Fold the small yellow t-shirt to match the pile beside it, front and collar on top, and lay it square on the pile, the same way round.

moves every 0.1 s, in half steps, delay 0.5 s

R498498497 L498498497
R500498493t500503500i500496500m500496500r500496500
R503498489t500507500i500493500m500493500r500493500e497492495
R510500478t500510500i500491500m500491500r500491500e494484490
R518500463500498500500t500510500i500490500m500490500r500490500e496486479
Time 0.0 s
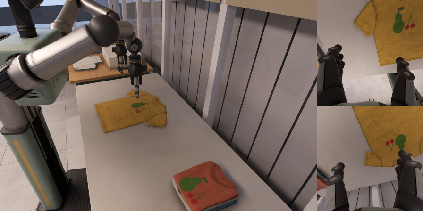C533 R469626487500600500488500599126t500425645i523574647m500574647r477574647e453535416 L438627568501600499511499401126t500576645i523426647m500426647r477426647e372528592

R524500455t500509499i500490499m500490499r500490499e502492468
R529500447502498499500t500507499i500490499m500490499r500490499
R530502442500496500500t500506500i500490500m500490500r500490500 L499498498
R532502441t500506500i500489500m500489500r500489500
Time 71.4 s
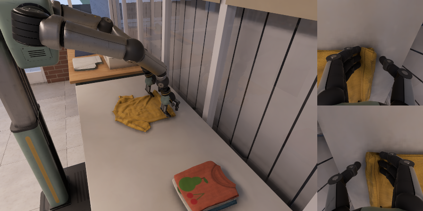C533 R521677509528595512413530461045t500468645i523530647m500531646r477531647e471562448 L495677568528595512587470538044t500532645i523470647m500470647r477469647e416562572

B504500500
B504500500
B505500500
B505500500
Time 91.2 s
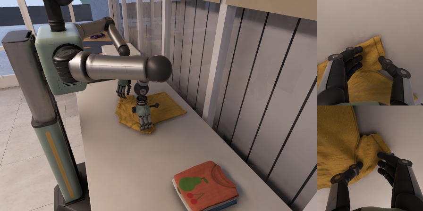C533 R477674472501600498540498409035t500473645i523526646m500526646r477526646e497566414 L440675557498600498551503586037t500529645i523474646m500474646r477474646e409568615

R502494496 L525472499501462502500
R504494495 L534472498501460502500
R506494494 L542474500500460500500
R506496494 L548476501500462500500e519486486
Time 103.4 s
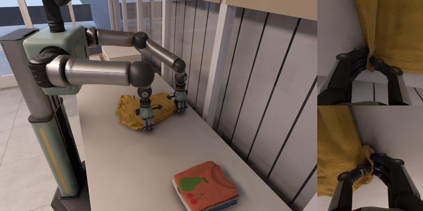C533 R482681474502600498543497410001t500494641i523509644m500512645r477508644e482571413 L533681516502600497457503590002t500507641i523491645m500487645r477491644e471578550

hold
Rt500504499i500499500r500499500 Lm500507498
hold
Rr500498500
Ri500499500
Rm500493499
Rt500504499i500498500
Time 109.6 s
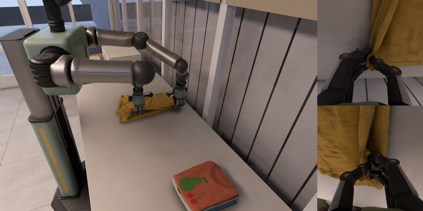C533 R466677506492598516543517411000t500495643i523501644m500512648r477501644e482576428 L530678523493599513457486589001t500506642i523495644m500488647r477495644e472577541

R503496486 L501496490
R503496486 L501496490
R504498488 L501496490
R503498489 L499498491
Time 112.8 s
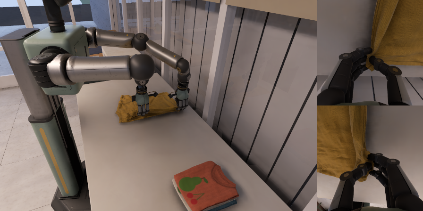C533 R474668490496600508543509410000t500495643i523501644m500512648r477501644e482566417 L534676515497600507457492590001t500506642i523495644m500488647r477495644e472577538

R507512477496500498500 L496504498496500498500
R505512481496500498500 L497504499496500498500
R504510488496500498500
R502506492 L497500502497500499500
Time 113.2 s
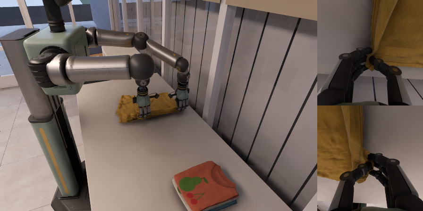C533 R477669484497600504543504410000t500495643i523501644m500512648r477501644e482565416 L534677514499600503457496590001t500506642i523495644m500488647r477495644e472577542

R500502496
hold
hold
hold
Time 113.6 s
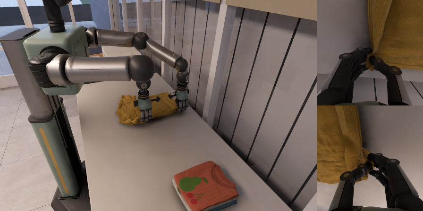C533 R479672480499600501543501410000t500495643i523501644m500512648r477501644e481566414 L534678514500600501457499590001t500506642i523495644m500488647r477495644e472577544

hold
L497498499
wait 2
L497498499
hold
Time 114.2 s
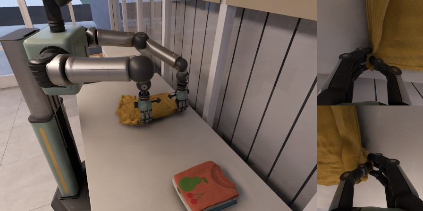C533 R479673479499600500543500410000t500495643i523501644m500512648r477501644e481567414 L534678514500600500457500590001t500506642i523495644m500487647r477495644e472577545

hold
R499500498
R501502494 L497500499
R503506489
R504508483 L498500497
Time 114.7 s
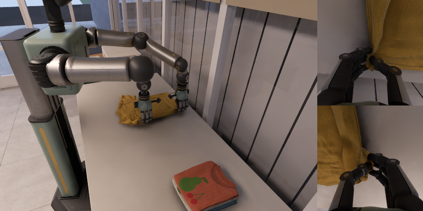C533 R479673479499600500543501410000t500495643i523501644m500512648r477501644e481567414 L535678513500600500457500590001t500506642i523495644m500487647r477495644e472578544

R504510483 L498500497
R504510483 L498500497
R504510483499500498500 L498500497
R504510483 L498500497
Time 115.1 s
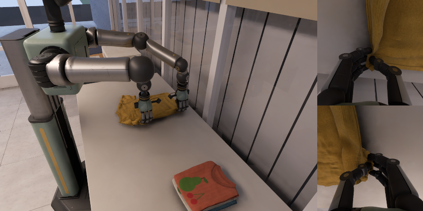C533 R480674478499600500543501410000t500495643i523501644m500512648r477501644e481567413 L535678513500600500457500590001t500506642i523495644m500487647r477495644e472578544

R504510483
R505508485 L499500498
R504506488
R502504492 L497500499502500499500
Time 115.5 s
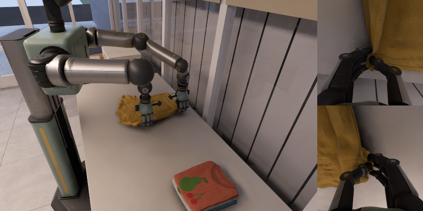C533 R481676474500600500543500410000t500495643i523501644m500512648r477501644e481568410 L535679512500600500457500590001t500506642i523495644m500487647r477495644e472578543

R500502496
hold
hold
hold
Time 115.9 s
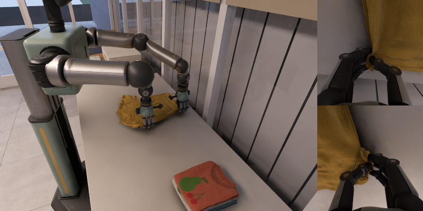C533 R482678471500600500543500410000t500495643i523501644m500512648r477501644e481569408 L535679512500600500457500590001t500506642i523495644m500487647r477495644e472579541

R497496499
hold
R497494502 L496496500501500502500
R496490505
R495488508502500499500 L496496500
R495486510503500501500 L495496503
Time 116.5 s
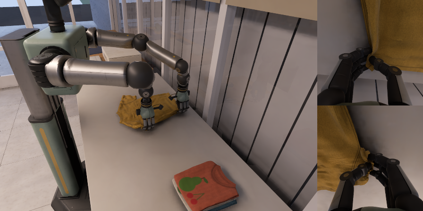C533 R483679471500600500543500410000t500495643i523501644m500512648r477501644e481569407 L535679512500600500457500590001t500506642i523495644m500487647r477495644e472579541

R491484515504500502500 L495494503503500501500
R489484521504500502500 L495494503
R487486524504500502500 L495496503503500501500
R486488527504502502500 L494496509504500502500
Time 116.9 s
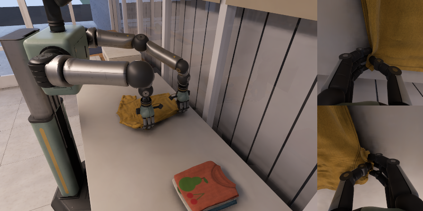C533 R482677471500600500543500410000t500495643i523501644m500512648r477501644e481569407 L535679512500600501457499590001t500506642i523495644m500487647r477495644e472579540

R484490531506502501500 L493496507504502502500
R483490534507500503500 L493496507506502501500
R483492534507502503500 L493496507506502501500
R483494534506502501500 L494496506504502502500
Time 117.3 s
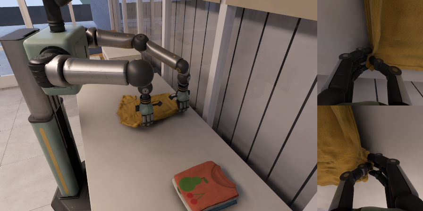C533 R480674475498600503543503410000t500495643i523501644m500512648r477501644e481568408 L535678512499600503457497590001t500506642i523495644m500487647r477495644e472579539

R483496534506500501500 L493496507505500504500
R485500533507502503500 L493498507507500503500
R486502530507502503500 L493498507
R484502528506500501500 L493496507504502502500
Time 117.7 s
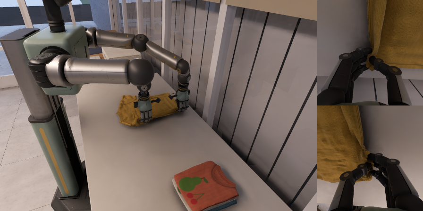C533 R477672483496600507542508409000t500495643i523501644m500512648r477501644e481568411 L534678514497600506458493591001t500506642i523495644m500488647r477495644e472579537

R486504527506500501500 L493496507504502502500
R488506522504502502500
R491508515503502501500 L493500504503500501500
R493508511503500501500
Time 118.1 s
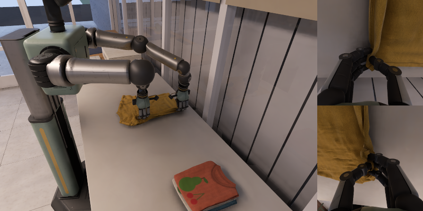C533 R474672490495599512541513410000t500495643i523501644m500512648r477501644e482570415 L534678515496599510459489590001t500506642i523495644m500488647r477495644e472579533

R495508508e499500506 L494498501
R496508505e500500507 L494498501
hold
R497502499
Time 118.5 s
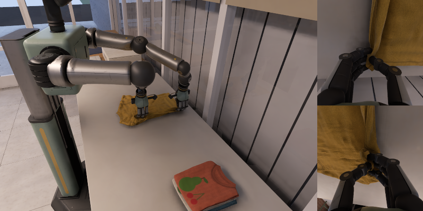C533 R472674495494599515540516410000t500495643i523501644m500512648r477501644e482573417 L534678516494599512460487591001t500506642i523495644m500488647r477495644e471580531

hold
hold
hold
R498500501
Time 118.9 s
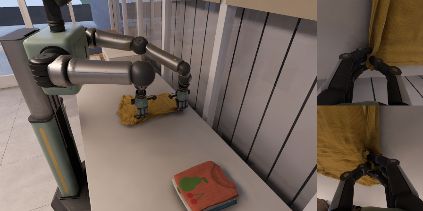C533 R471675496493599515540517410000t500495643i523501644m500512648r477501644e482573418 L533678516494599512460486591001t500506642i523495644m500488647r477495644e471580531

hold
L494498501
L492498502
hold
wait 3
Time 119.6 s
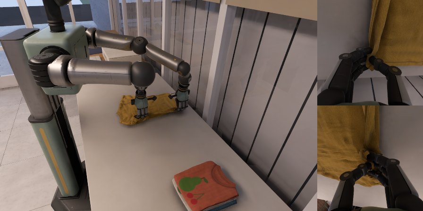C533 R471676496493599515540517410000t500495643i523501644m500512648r477501644e482573418 L533678516494599512460486591001t500506642i523495644m500488647r477495644e471580531

hold
R497498502m500489496 L493496504m500509497
R496498505t500500498i500506501m500495497r500506501 L493496507t500501499i500495501m500503498r500495501
R496498505t500486502i500519503m500507499r500519503 Lt500514502i500484502m500492500r500484502
R496498505t500476502i500524503m500516499r500520502 L491498505t500523503i500479502m500484500r500478502
R496498505t500476502i500522502m500517500r500521501 L491498505t500522502i500481501m500484500r500482501
R496500505t500484500i500513500r500514500 L493498507t500515501
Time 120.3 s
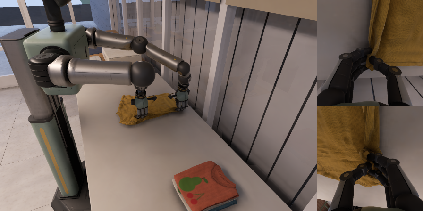C533 R471676496493599515540517410000t500495643i523501644m500512648r477501644e482573418 L533678517494599512460486591001t500506642i523496644m500488647r477495644e471580532

R496500505t500492500m500505500 L493498507r500495500
R496498505t500497500 L494496506
R495498508 L494496506
L491498505
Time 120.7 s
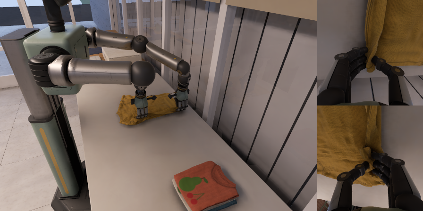C533 R471676497493599515540517410023t500481645i523520647m500521647r477518646e482573420 L533678518494599512460486591024t500520644i523479646m500478647r477478646e472579534

R496498505 L491498505
R496498505 L493496507
R496500505 L494496506
R496500505 L494498506
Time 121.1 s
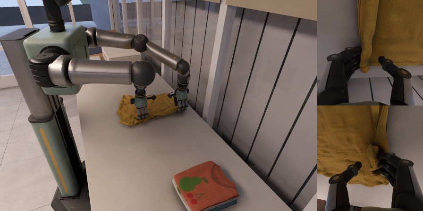C533 R470676498493599515540517410042t500470645i523529646m500529647r477529646e482573421 L532678519494599512460486591041t500530645i523471646m500471646r477471646e472578536

R496498505 L494498506
R496498505 L493496504
hold
hold
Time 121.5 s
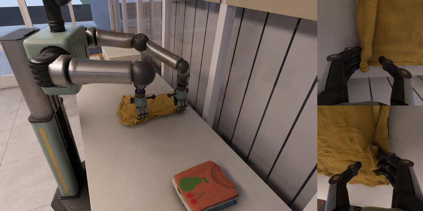C533 R470676499493599515540517410042t500470645i523529646m500529647r477529646e482574422 L532677520494599512460486591042t500531645i523471646m500471646r477471646e472578538

R497498499 L496498500
hold
hold
hold
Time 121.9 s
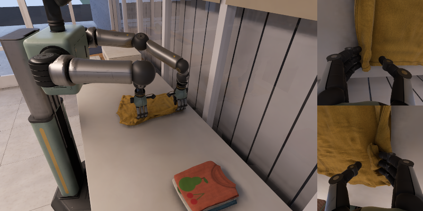C533 R470676500493599515540517410042t500470645i523529646m500529647r477529646e482574423 L531677521494599512460486591042t500531645i523471646m500471646r477471646e472577540

hold
L497498499
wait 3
R496500505 L494498506
R492500510 L492498510
R491500512 L491498512
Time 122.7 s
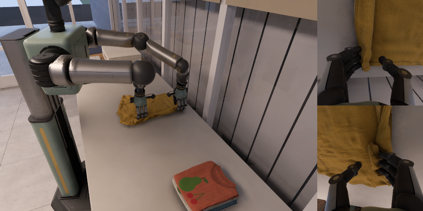C533 R469676500493599515540517410042t500470645i523529646m500529647r477529646e482574423 L531677521494599512460486591042t500531645i523471646m500471646r477471646e472577540

R493498511 L491498512
R492498510 L491498512
R492500510 L490498511
R493500511 L490498511501500502500
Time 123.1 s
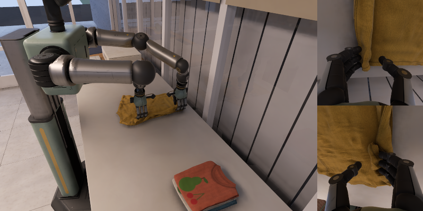C533 R469676501493599515540517410042t500470645i523529646m500529647r477529646e482574424 L531677522494599512460486591042t500531645i523471646m500471646r477471646e472577541

R493500511 L491498512
R492500510 L490498511e502496503
R492498510 L490498511e500494507
R492498510 L491498512
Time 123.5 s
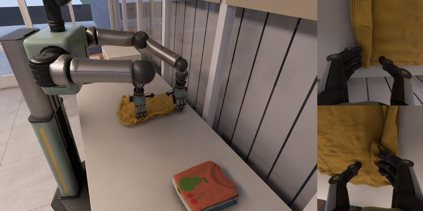C533 R468676504493599515540517410042t500470645i523529646m500529647r477529646e482574426 L530677525494599512460486591042t500531645i523471646m500471646r477471646e472576545

R492500510 L493498511
R492500510 L492498510
R492498510 L492498510
R494498506
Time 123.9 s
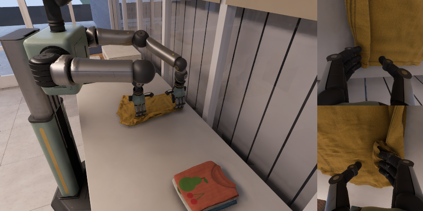C533 R466676506493599515540517410042t500470645i523529646m500529647r477529646e482575429 L528677527494599513460486591042t500531645i523471646m500471646r477471646e472575548

hold
hold
hold
hold
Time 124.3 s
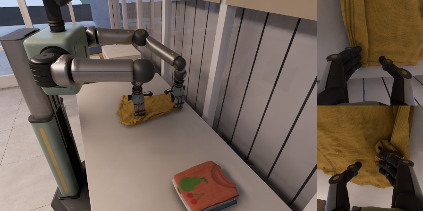C533 R465676509493599515540517410042t500470645i523529646m500529647r477529646e482575431 L527677530494599513460486591042t500531645i523471646m500471646r477471646e471574551

hold
R498500504 L496494500
R495500508 L497488502
R494500509 L496478505
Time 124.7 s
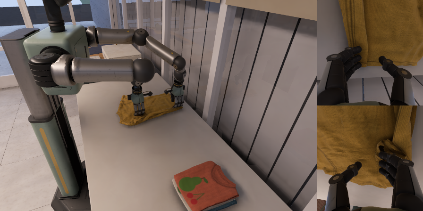C533 R465676509493599515540517410042t500470645i523529646m500529647r477529646e481575432 L527677530494599513460486591042t500531645i523471646m500471646r477471646e471574551

R494498509 L493472504
R493498507 L493468507499502498500
R493500507 L491466508497506499500
R494500509 L489468509494512499500
R494500509 L487468510494516499500
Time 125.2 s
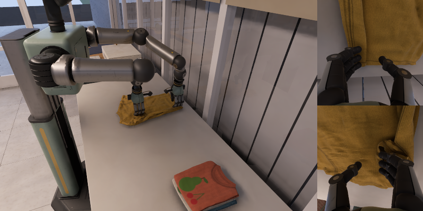C533 R464676510493599515540517410042t500470645i523529646m500529647r477529646e481576433 L527675531494599513460486591042t500531645i523471646m500471646r477471646e471572552

R494500509 L483470510494516499500
R494500509 L482470509494516499500
R493498507 L478470511492516498500
R493498507 L477472512492516498500
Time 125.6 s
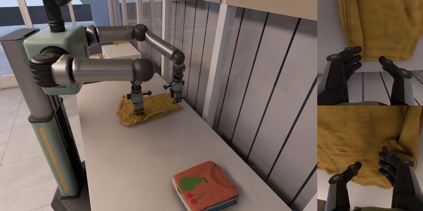C533 R463677512493599515540517410042t500470645i523529646m500529647r477529646e481576435 L526668532495599511465488593042t500531645i523471646m500471646r477471646e470567559

R494500509 L475474513494516499500
R494500509 L475474513494516499500e481478535
R493500507 L474478511494516499500e480480536
R493498507 L474480511494514499500e480484533
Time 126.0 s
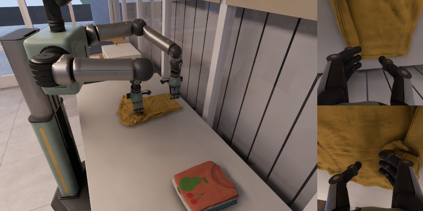C533 R462677514493599515540517410042t500470645i523529646m500529647r477529646e481577437 L523662535498600507476493597042t500531645i523471646m500471646r477471646e467562568

R494498506 L479486508496510500500
R494500506 L487492506497506499500
L494496501
hold
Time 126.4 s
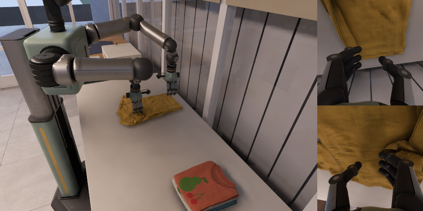C533 R461677517493599515540517410042t500470645i523529646m500529647r477529646e480577439 L517657538500600502490498599042t500531645i523471646m500471646r477471646e462557578

R499498498 L498498497
hold
hold
hold
